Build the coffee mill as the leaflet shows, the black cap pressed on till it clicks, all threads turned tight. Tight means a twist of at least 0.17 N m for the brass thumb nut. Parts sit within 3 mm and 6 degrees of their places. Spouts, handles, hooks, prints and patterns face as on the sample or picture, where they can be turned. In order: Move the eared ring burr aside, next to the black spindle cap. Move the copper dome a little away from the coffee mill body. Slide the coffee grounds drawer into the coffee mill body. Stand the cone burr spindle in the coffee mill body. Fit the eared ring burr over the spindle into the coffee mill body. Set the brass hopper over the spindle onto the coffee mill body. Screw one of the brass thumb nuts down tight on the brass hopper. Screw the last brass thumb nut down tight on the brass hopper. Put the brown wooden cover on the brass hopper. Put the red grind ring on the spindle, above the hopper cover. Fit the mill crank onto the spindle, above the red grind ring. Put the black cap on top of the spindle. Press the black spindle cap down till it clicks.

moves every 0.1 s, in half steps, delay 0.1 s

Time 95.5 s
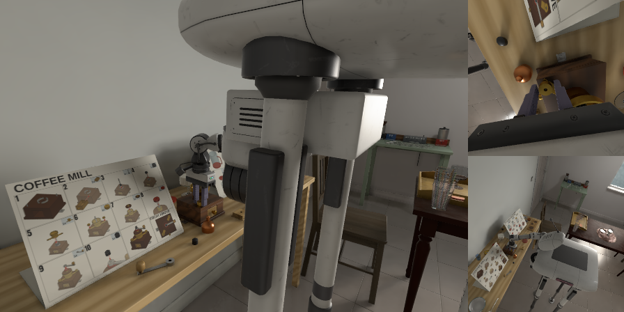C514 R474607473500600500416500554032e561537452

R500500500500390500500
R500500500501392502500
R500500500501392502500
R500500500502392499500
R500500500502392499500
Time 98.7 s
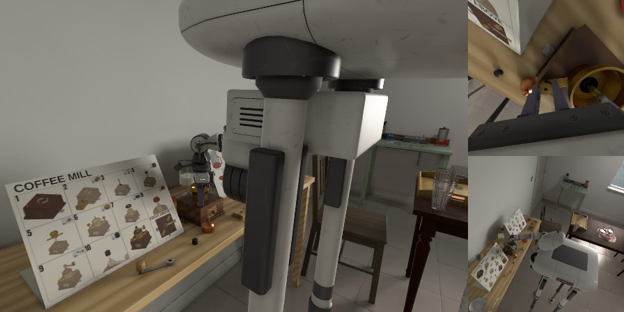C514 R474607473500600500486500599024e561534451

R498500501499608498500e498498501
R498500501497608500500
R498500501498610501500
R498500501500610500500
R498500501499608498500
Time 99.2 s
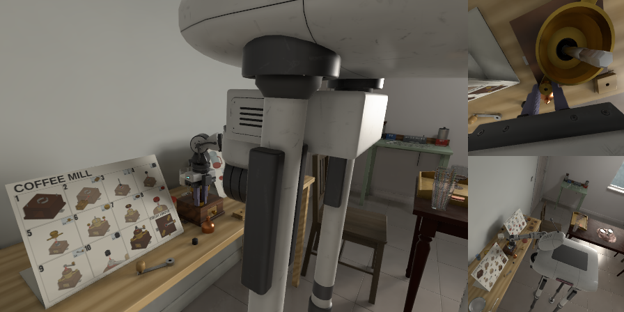C514 R474607473500600500577500564024e560532451

R498500501497608500500
R498500501500610500500
R500500503500610500500
R500500503500608500500e499490498
R500500503499608498500
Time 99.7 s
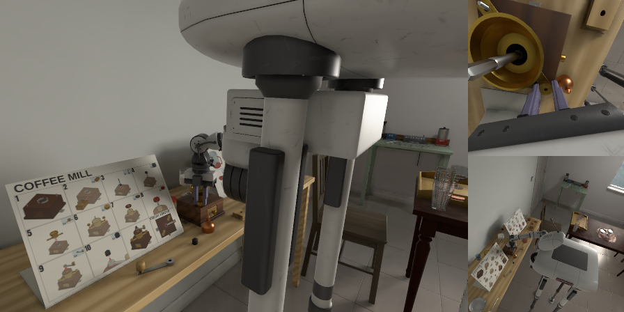C514 R474607473500600500595500468023e559528451

R498500501499608498500
R498500501499608498500
R498500501500602500510e499490498
R500500503500564500508
hold
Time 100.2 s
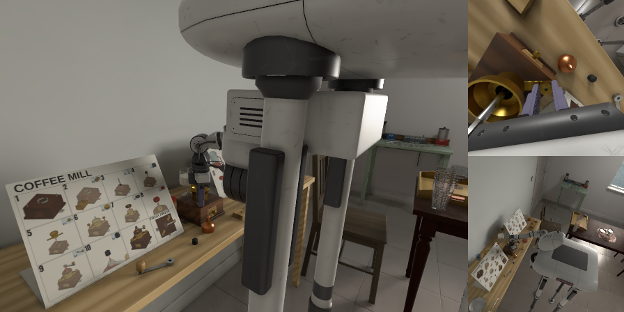C514 R474607473500600500525500403023e558525451

R500500500500504500500
R500500500
hold
R500500500500492500500
R500500500500456500500
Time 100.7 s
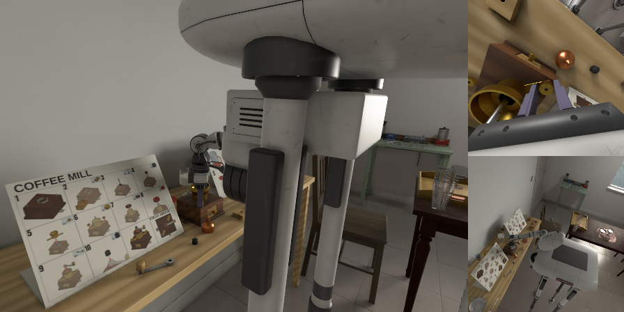C514 R474607473500600500514500401031e558525451

R500500500500416500500
R500500500500400500500
R500500500501398502500
R500500500503396500500
R500500500503396500500
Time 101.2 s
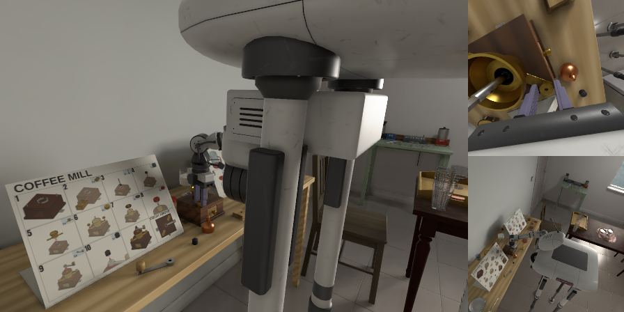C514 R474607473500600500575500434031e559528451

R500500500500396500500
R501500502500396500500
R500500500501396502500
R500500500501396502500e506518500
R500500500501396502500
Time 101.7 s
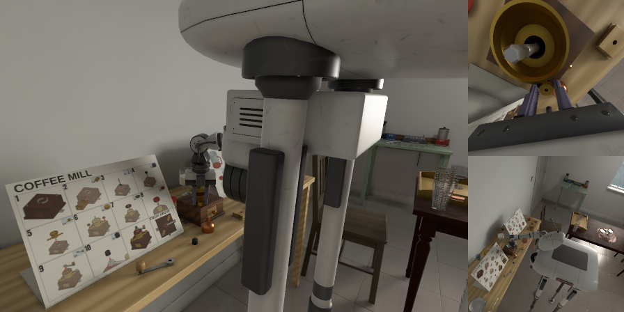C514 R474607473500600500597500525031e560530451

R500500500501396502500
R500500500503396500500
R500500500502396499500
R500500500500396500500
R500500500501396502500
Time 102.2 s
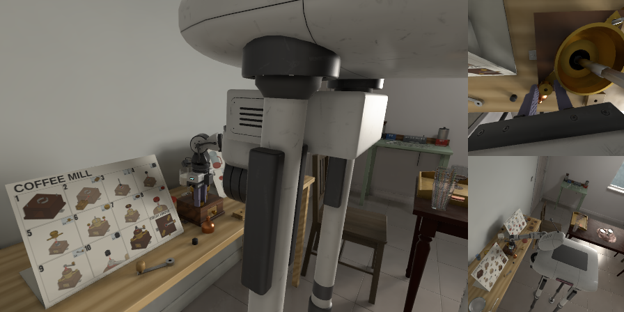C514 R474607473500600500533500594031e560533452

R500500500501396502500
R500500500500396500500
R500500500500396500500
R500500500501396502500
R500500500501396502500
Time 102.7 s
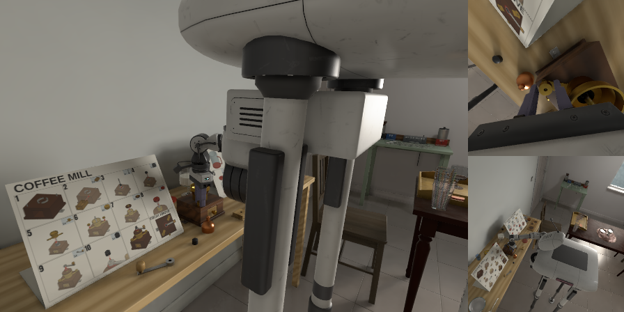C514 R474607473500600499440501580031e560535452

R500500500503404500500e503512500
R500500500500440500500
R500500500500478500500
hold
hold
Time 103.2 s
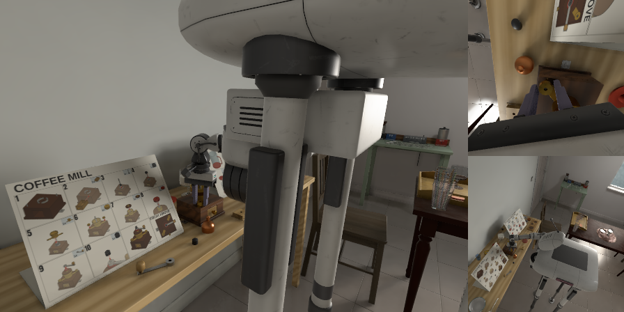C514 R474607473500600500404500527031e561537452

R500500500500502500484
hold
R500500500500500500500
hold
hold
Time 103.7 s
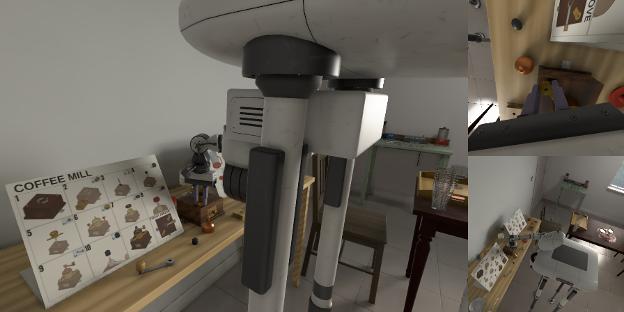C514 R474607473500600500404500527024e561537452

hold
R500500500500506500500
R500500500500540500500
R498500501500576500500
R498500501499594498500
R498500501497596500500
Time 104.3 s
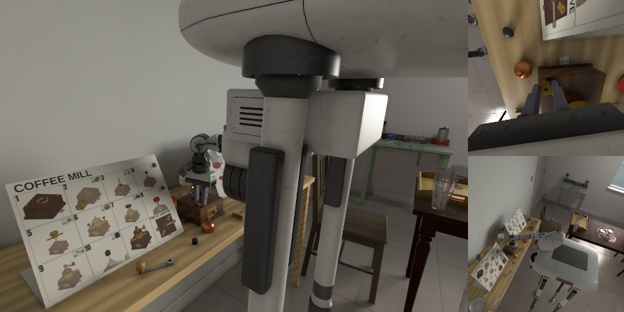C514 R474607473500600500416500554024e561537452

R498500501497596500500
R498500501499598498500
R498500501499598498500e498498501
R498500501497596500500
R498500501498596501500
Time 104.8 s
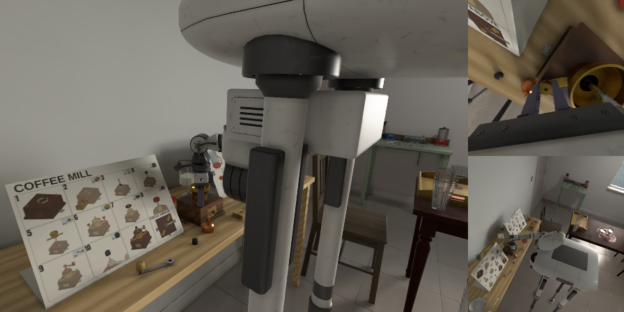C514 R474607473500600500490500600024e560535452

R498498501498596501500
R498498501497598500500
R498498501497598500500
R498498501498596501500
R498498501498592501500
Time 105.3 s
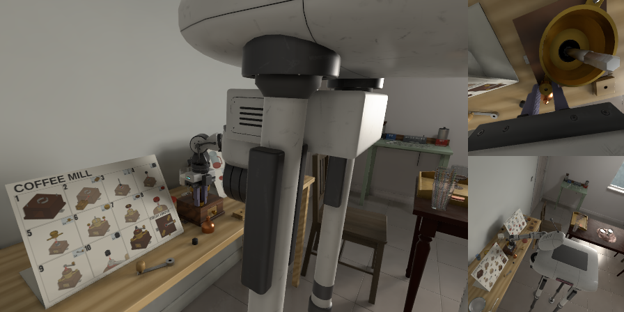C514 R474607473500600500572500569024e560532452

R498498501498572501500
R498498501498548501500
R498498501500536500500e500502500
R498498501500534500500
R498498501500534500500
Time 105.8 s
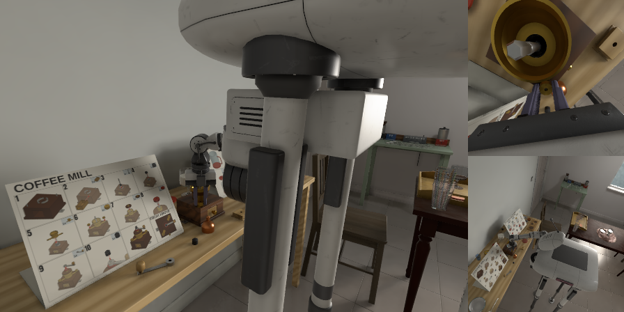C514 R474607473500600500599500516024e560531452

R498498501500534500500
R498498501500526500500
R498498501500518500500
R500500500500494500500
hold
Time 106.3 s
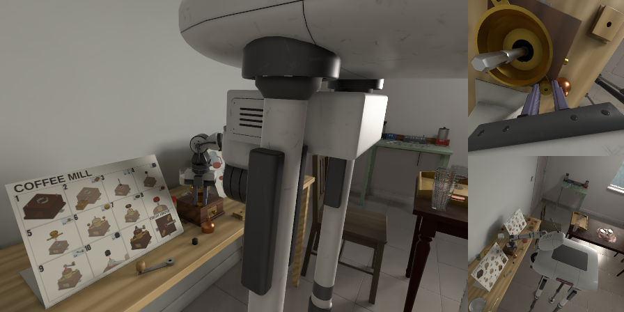C514 R474607473500600500600500491024e559530451

hold
hold
hold
R500500500500498500516
hold
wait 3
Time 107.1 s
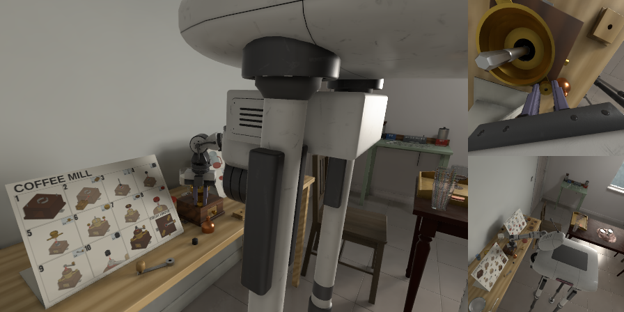C514 R474607473500600500600500496027e559530452

hold
hold
hold
R500484500
R500468500500498500500
R501464502500486500500
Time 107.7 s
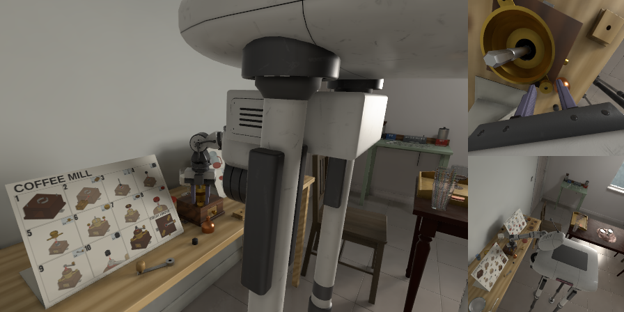C514 R474605473500600500600500496039e559529451

R503468500500472500500
R504472502500466500500
R507472505500464500500
R509472508500462500500
R509474508500462500500
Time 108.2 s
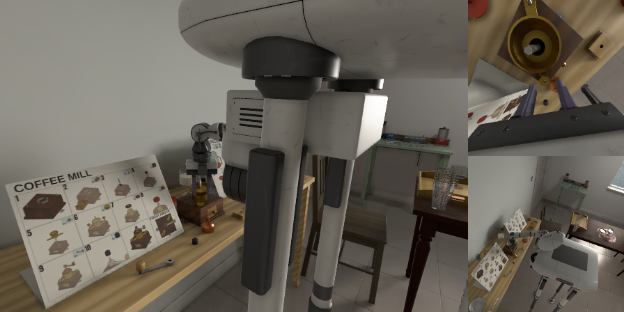C514 R475596473500600500597500524039e561526450

R511476509500462500500
R512476514500462500500
R511476517501462502500
R511478517501462502500
R511482519500462500500
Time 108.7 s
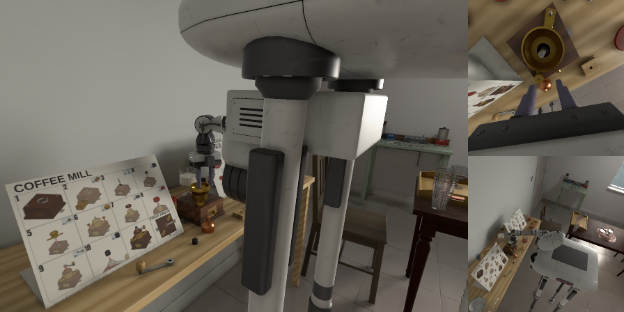C514 R478589477500600500582500557039e563525448

R510486523500462500500
R509488526500462500500
R509490526500462500500
R509492526500462500500
R508494528502462499500
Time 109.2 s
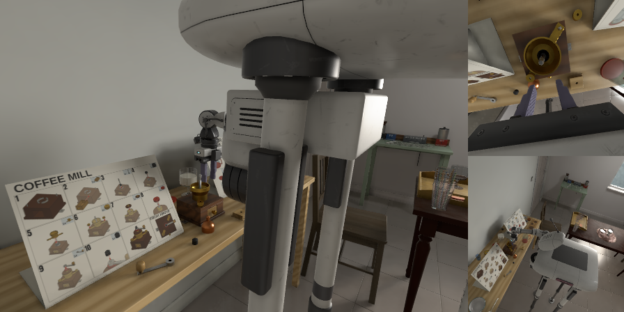C514 R481586483500600500557500582039e564527448

R506494529502464499500
R505496530500464500500
R505498530501462502500
R503500529501462502500
R503502529500462500500
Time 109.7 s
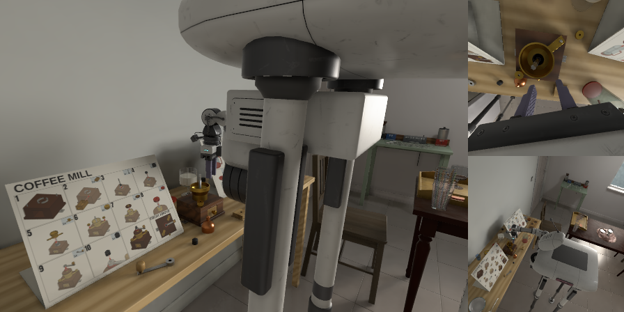C514 R482585491500600500525500597039e562529449

R502504530500462500500
R502504530500462500500
R499506530500462500500
R498508528503462500500
R498510528503462500500
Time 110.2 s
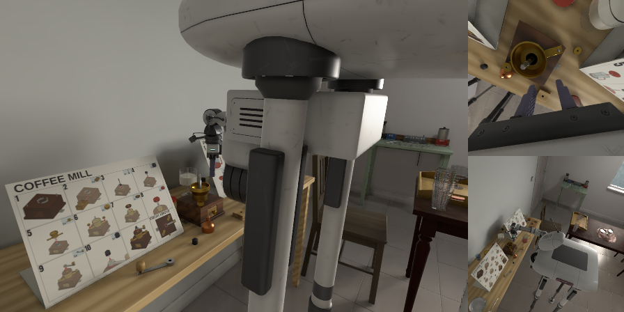C514 R483586499500600499489501599039e559532452

R495510528500462500500
R494512526500462500500
R494514526500462500500
R492514525500462500500
R491516523500464500500
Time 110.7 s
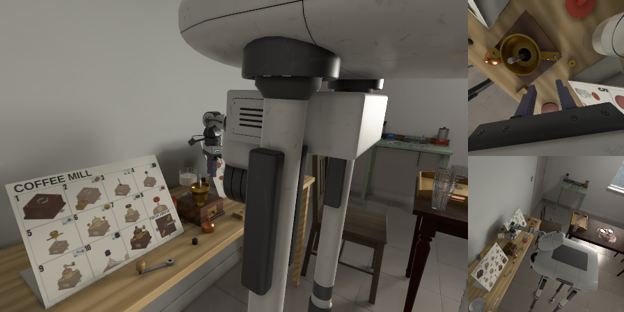C514 R481589507500600499454501589039e555535455

R491516523501464502500
R491516523501462502500
R493518522502462499500
R490518522502462499500
R490518522500462500500
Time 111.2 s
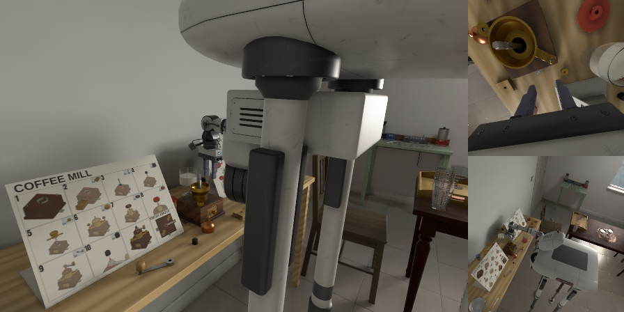C514 R479594513500600500426500567039e550538457

R491518521501462502500
R491520521501462502500
R491520521500462500500
R488520520500462500500
R490520519500464500500
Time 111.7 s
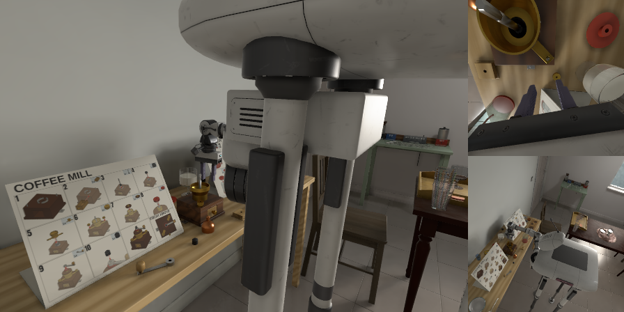C514 R476599519500600499407500537039e545541460

R492522518503464500500
R492522518503462500500
R493524516500462500500
R492524515500462500500
R492526515500462500500
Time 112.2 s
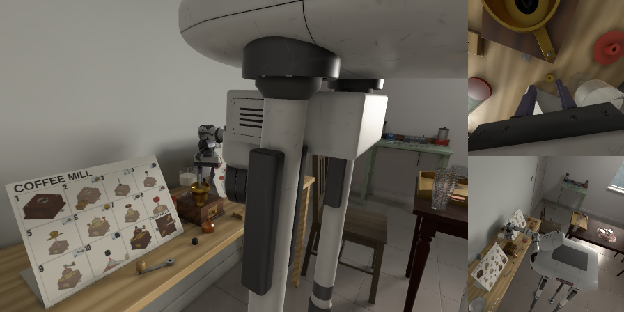C514 R474605524500600500400500502039e540544462

R493526514500462500500
R493526511501462502500
R497526508501466502500
R498528507502470499500
R498530504502480499500
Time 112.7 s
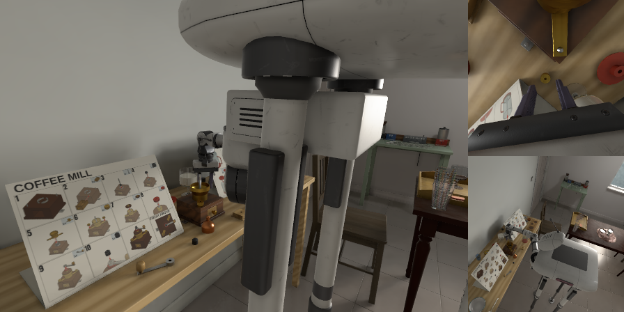C514 R473613527500600500406500466039e536549463

R497528503500490500500
R500518500
R500506500
hold
hold
R503508500
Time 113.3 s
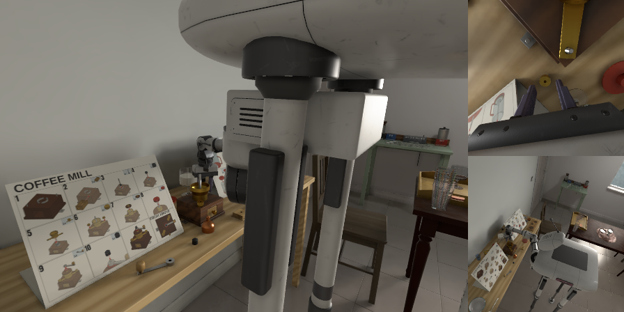C514 R472617527500600500408500462039e535551463

R503520500
R503528500
R501532502
R500528500
R499522498
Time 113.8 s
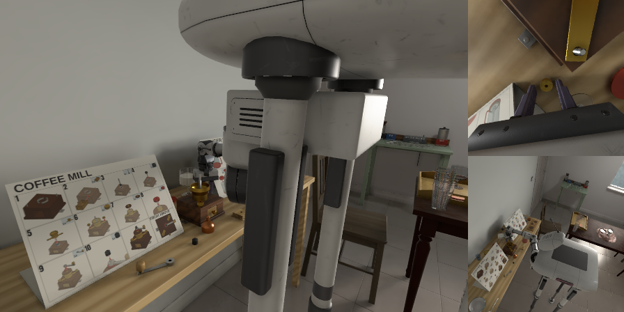C514 R473623527500600500408500462039e535553463

hold
hold
hold
R500500500500500500461
hold
hold
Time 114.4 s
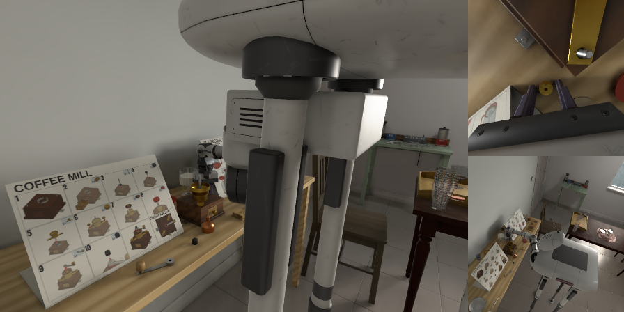C514 R473625527500600500408500462039e535555463

hold
hold
hold
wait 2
R500486500
R502468499
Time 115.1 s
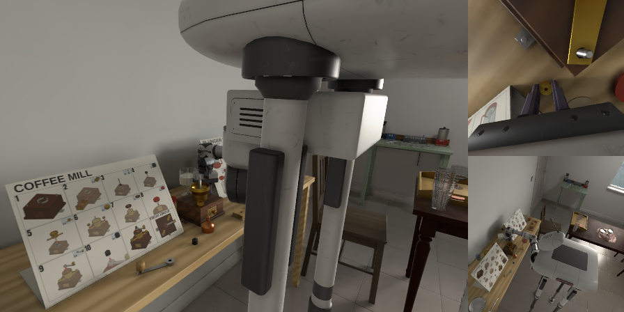C514 R473625527500600500408500462024e535555463

R502442496500506500500
R501424489500512500500
R494416474500516500500e520462496
R488416458498520501500e523464493
R484426445498520501500e523466493
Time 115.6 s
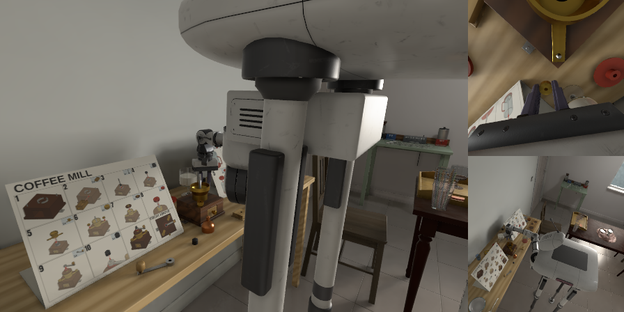C514 R472607523500600500404500471024e538547462

R484442438500518500500e526474491
R487470445499514498500e518486493
R492494460499510498500
R496516480498506501500
R498524491498504501500
